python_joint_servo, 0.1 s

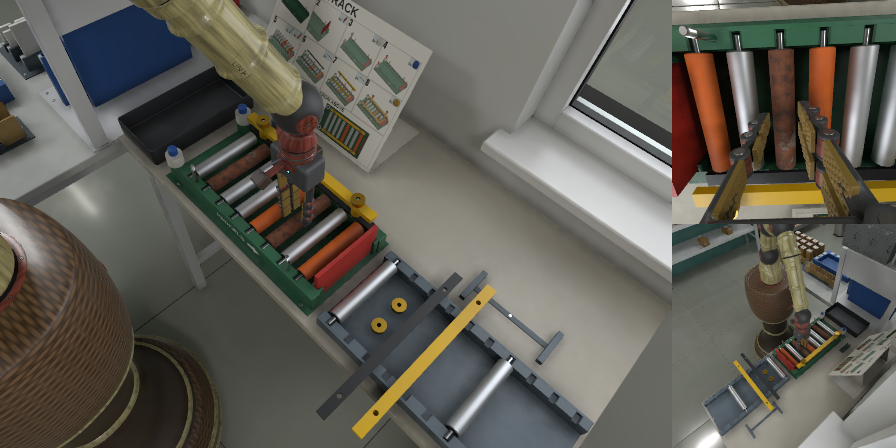R joints 30 20 38 90 0 32 -20, 502 -273 879, 0 0 -100, 18 98 0, 34. Torso joints 263. Camera 58 -618 1694, 48 27 -84, 57 -82 6
arm.servo_j([0.525, 0.350, 0.661, 1.575, -0.001, 0.554, -0.344])
arm.gripper.move(0.034)
torso.move(0.263)

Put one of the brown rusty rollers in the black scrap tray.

arm.servo_j([0.526, 0.376, 0.673, 1.564, -0.001, 0.525, -0.346])
